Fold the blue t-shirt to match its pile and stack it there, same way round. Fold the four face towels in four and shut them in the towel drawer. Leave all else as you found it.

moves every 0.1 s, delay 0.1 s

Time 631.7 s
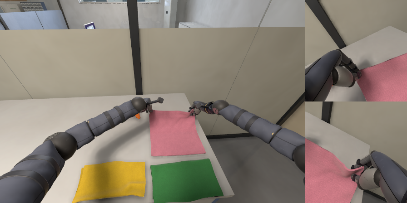C538 R563636392475596514492483598000t516545622i527554626m504554624r488549622l472551609e613582290 L499629391526595519509517402000t519454622i516443625m504447623r488450622l472447609e426591306 E500538

R500491487503500501500 L501489483502500500500
R501492486503500501500 L502490482503500500500
R501494485503500500500 L502492482503500500500e490500497
R501496485503500500500 L502495481503500500500
R501498484503500501500 L501498480504500501500
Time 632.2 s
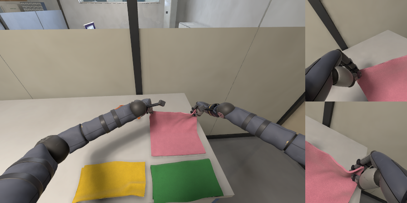C538 R564631385474595520492478597000t516545622i527554626m504554624r488549622l472551609e620582283 L500623382526594524509522403000t519454622i516443625m504447623r488450622l472447609e420592304 E500538

R501499484504500501500 L501499479504500501500
R501499484504500500500 L502499479504500500500
R501499484504500500500 L502499480504500500500
R501500484504500500500 L502500480504500500500
R501501484504500501500 L502501479504500501500
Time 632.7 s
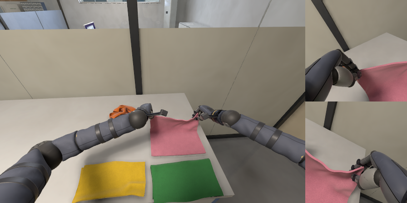C538 R564630376474593526493471595000t516545622i527554626m504554624r488549622l472551609e625583275 L501622371525592531509530405000t519453622i516443625m504447623r488450622l472447610e416596300 E500538

R501502484504499501500 L502503479504500501500e495505494
R501504484505499500500 L502505480505500500500
R501506485505500500500 L502508481505500500500
R500508485504500501500 L502510482504500501500
R501508486504500501500 L501510483504500501500
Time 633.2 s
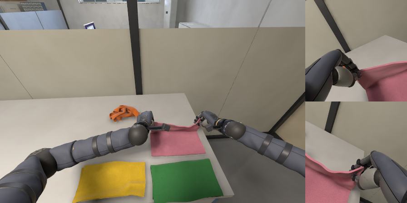C538 R565632368473590534493463592000t516545622i527554626m504554624r488549622l472551609e629585266 L502625360525589539509538408000t519453622i516443625m504447623r488450622l472447609e414601296 E500538

R501509487505500500500 L502511483504500500500
R501510487505500500500 L502512483504500500500
R501511487504500500500e502508486 L501513483505500500500e498509492
R501511488504500501500e501508487 L501514485505500501500
R501511489504500501500 L501515486504500501500
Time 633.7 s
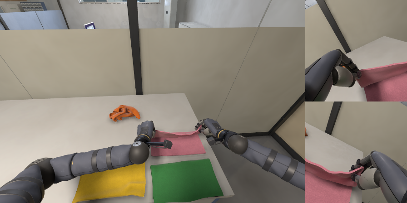C538 R566637361473587542493455589000t516545622i527554626m504554624r488549622l472551609e630590257 L503631351524585546509546412000t519453622i516443626m504448623r488450622l472447610e413607291 E500538

R501513490504500500500 L502515487504500500500
R500513490505500500500 L501517487504500500500
R500513491505500500500 L501517488504500501500
R500513492504500500500 L501517489505500501500
R500513493504500501500 L501518490505500500500
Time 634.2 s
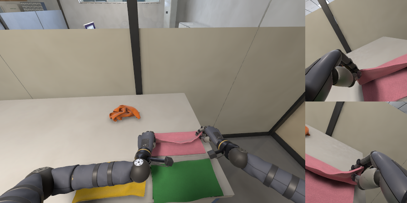C538 R566643355472583549493447585000t516545622i527554626m504554624r488549622l472551609e628598249 L503639344523582553508553415000t519453622i516443626m504448623r488450622l472447609e414612286 E500538

R500511494504500501500 L500516493504500500500
R500510495503500500500 L501513494503500500500e501503496
R501507497502500500500 L501511496502500500500e501502498
R501505498502500500500 L500507498
R500503499 L500504498501500500500
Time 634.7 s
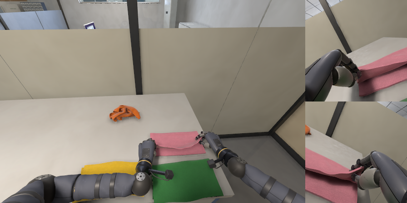C538 R566649353471579554493442581000t516545622i527554626m504554624r488549622l472551609e624606242 L504647341523578558508558419000t519453622i516443626m504448623r488450622l472447609e415616282 E500538

hold
hold
hold
hold
R500501499501500500500 L500501499501500500500
R500502498502500500500 L500503498502500500500
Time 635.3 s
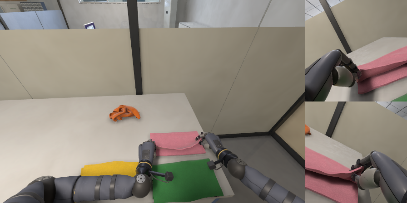C538 R566650352471579555493441581000t516545622i527554626m504554624r488549622l472551609e623607240 L504648340523577559508559420000t519453622i516443626m504448623r488450622l472447609e415617281 E500538

R499503497503500501500 L500505496503500501500
R500504496503500501500 L500507495503500501500
R500506495503500500500 L500508496503500500500
R500506496503500500500 L501508497503500500500
R500505497 L500506497
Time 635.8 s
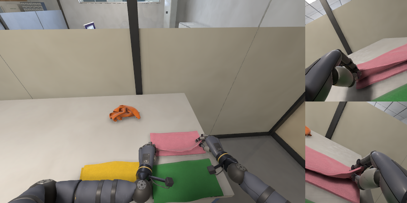C538 R566652351471575559494437578000t516545622i527554626m504554624r488549622l472551609e618613235 L504651338522574563507563423000t519453622i516443626m504448623r488450622l472447609e415618279 E500538

R501503498501500500500 L500504498501500500500
hold
L500501500
hold
hold
R499499501499500500500t503524488 L500500500499500500500t500477488
